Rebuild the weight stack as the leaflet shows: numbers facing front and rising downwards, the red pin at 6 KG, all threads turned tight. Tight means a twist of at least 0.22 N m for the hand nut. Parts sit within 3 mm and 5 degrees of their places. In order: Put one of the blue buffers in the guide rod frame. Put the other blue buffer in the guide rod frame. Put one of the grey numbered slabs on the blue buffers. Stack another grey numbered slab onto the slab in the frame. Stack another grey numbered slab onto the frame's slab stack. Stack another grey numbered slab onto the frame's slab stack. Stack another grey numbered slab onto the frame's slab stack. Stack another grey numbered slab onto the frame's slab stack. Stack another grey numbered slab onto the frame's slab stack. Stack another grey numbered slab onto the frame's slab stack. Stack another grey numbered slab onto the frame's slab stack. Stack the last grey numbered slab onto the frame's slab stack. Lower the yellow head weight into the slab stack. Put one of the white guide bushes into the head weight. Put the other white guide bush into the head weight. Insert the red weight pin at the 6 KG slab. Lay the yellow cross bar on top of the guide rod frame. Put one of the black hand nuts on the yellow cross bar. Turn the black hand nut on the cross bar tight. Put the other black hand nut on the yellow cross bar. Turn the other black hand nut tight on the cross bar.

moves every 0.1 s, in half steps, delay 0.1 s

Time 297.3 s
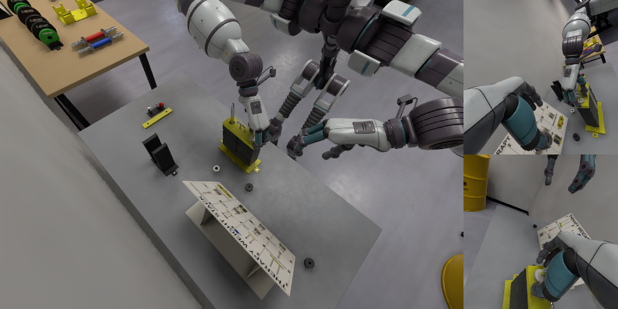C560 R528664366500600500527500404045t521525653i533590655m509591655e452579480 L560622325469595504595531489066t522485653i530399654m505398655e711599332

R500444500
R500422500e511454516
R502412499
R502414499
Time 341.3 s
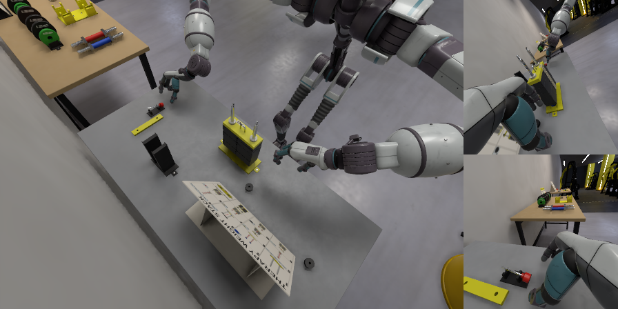C560 R420706457457579456429500570046t522512653i522603655m508554593e472615563 L561676343484598507590518459066t522485653i530399654m505398655e701601334

Rt500509500i500495500
Rt500502500i500495500
Rt500502500i500496500
Rt500503500
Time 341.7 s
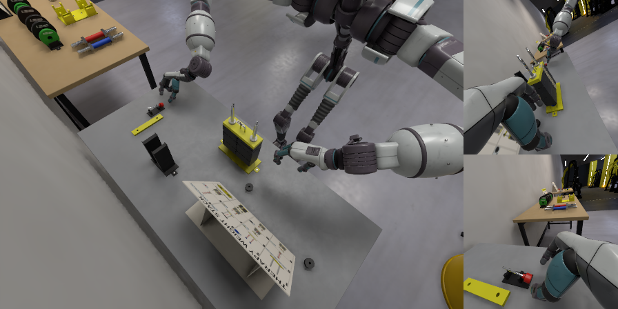C560 R419707457456577454428500569031t522523653i522594655m508554593e473615564 L561676343484598507590518459066t522485653i530399654m505398655e700601334

Rt500503500i500497500m500500499
Rt500501500i500499500m501500500
Rt500501500i500499500
Ri500501500
Rm499500500
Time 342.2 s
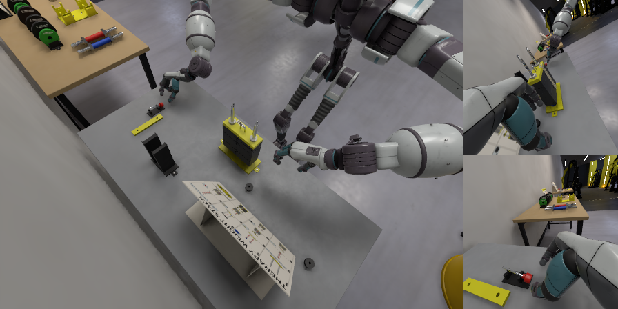C560 R419707457456577454428500569027t522525653i522590655m509554593e473615564 L561676343484598507590517459066t522485653i530399654m505398655e700601334

hold
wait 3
R489508482e495514483
R476518467e489522470
R476526467e488520466
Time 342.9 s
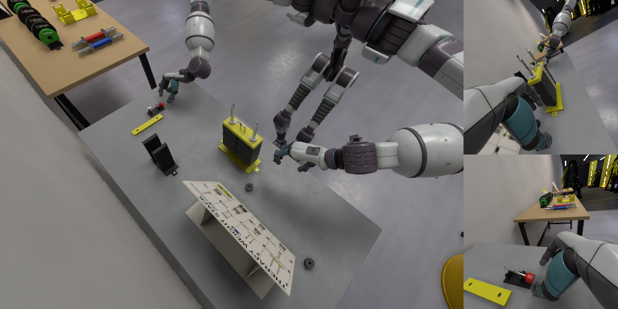C560 R418708455456577454428500569027t522525653i522591655m508554593e473616563 L561675343484598507590518459066t522485653i530399654m505398655e700601334

R481528476e492518471
R485520483e495518476
R489516491e498518484
R495510497
